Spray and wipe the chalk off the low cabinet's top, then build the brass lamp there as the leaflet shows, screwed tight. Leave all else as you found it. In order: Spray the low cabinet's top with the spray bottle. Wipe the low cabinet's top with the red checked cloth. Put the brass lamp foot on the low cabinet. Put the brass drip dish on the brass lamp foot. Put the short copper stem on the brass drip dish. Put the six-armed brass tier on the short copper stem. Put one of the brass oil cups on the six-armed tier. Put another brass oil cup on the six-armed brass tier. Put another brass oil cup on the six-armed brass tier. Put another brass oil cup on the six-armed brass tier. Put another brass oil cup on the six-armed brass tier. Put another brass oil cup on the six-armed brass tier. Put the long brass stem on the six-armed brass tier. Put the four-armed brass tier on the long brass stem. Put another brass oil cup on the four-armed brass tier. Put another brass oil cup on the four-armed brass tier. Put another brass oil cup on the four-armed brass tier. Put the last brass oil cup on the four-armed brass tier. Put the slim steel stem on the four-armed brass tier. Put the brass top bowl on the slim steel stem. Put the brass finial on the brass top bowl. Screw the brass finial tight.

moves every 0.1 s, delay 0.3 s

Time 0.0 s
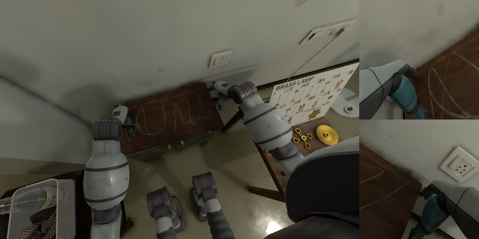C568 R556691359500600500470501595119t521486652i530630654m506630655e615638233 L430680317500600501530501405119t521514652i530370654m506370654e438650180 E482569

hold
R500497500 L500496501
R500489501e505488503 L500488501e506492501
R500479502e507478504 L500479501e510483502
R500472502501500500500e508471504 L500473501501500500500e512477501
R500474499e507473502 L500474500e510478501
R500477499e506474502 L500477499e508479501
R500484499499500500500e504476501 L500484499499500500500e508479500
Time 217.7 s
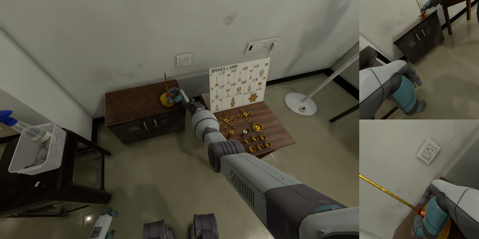C558 R477691420401506509509505599020t524529634i525585636m509553588e543634292 L413724233500600500512500401046t521475653i530409654m506409654e428605114 E493558

R522495498
R528492497m500500501e523510487
R532486497e528512483
R535477497e533513480
R531474497
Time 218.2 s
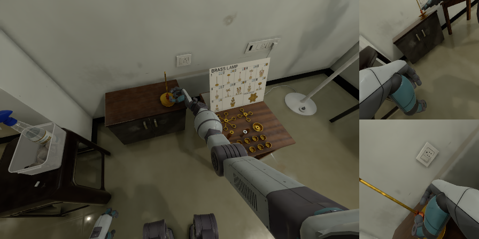C558 R483690419401507509509505599019t524531633i525585636m509554592e546636290 L413724233500600500512500401046t521475653i530409654m506409654e428605114 E493558

R524477497
R514486498
R506493499
R501498500
hold
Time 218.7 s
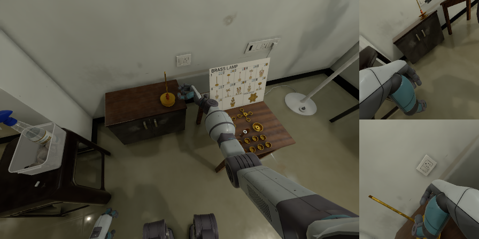C558 R498680418401507509509506599019t524531633i525585636m509554593e560642281 L413724233500600500512500401046t521475653i530409654m506409654e428605114 E493558

hold
hold
Rt501497505i499505506
Rt501486515i497518516
Rt500472520i496534518
Rt499463514i498533511
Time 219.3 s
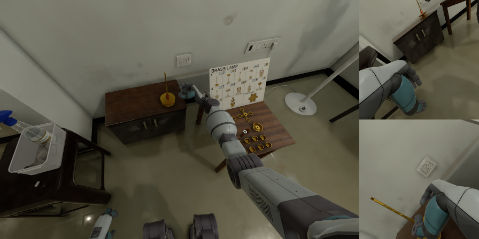C558 R498679418401506509509505599019t524531633i525586636m509554593e562642280 L413724233500600500512500401046t521475653i530409654m506409654e428605114 E493558

Rt499469504i500524501
Rt498482498
Rt498493498
hold
Ri500501500
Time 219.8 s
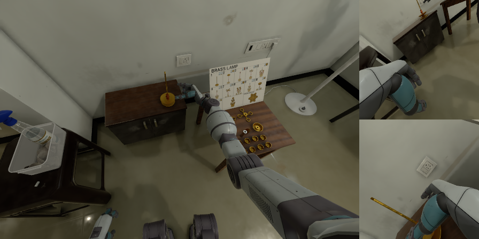C558 R498679418401506509509505599080t524490653i522627654m509554593e562642280 L413724233500600500512500401046t521475653i530409654m506409654e428605114 E493558

hold
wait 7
R506499490499502497500t500505501i500499500
R513498479497504494500t500509501i500496501
R522498464496506490500t499512501i499493501
R526495457495507488500t499511501i499493500
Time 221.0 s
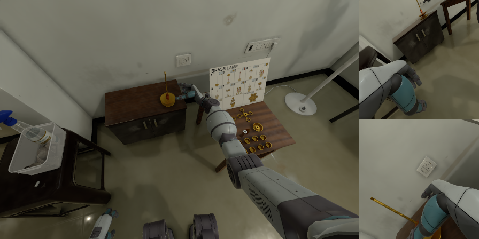C558 R498679418401506509509505599084t522486652i522628653m509554593e562642280 L413724233500600500512500401046t521475653i530409654m506409654e428605114 E493558

R526496457495507487500t499511500i499493499
R523495463496506489500t500511500i500495498e564491468
R519496467496505491500t500511500i500495499e542494469
R520496467496505491500t500511500i500493500e510508457
R524496465495506489500t500511500i500491500e486517447
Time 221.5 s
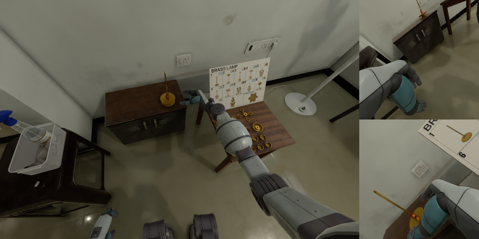C558 R508678402405525518521510597063t521501653i521614656m509554593e586647259 L413724233500600500512500401046t521475653i530409654m506409654e428605114 E493558

R529497464495508487500t500510500i500489500
R534498462494509485500t500509500i500489500
R538500461493509484500t500507500i500489500
R541500463493509483500t500501500i500495500
R542500468493509482500t500502500i500495500
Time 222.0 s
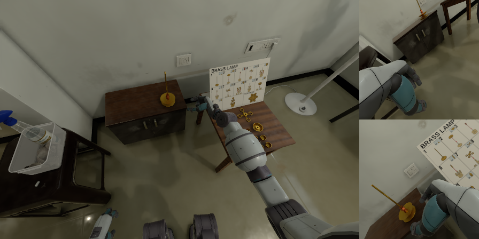C558 R520677385413543525533512594041t521518653i521603655m509554593e592650237 L414724233500600500512500401046t521475653i530409654m506409654e428605114 E493558

R544502474492509482500i500497500
R546504482492509482500t500499500i500499500
R550507492492508483500t501500500i500499500
R553508501492507483500t500501500
R555509507492507483500
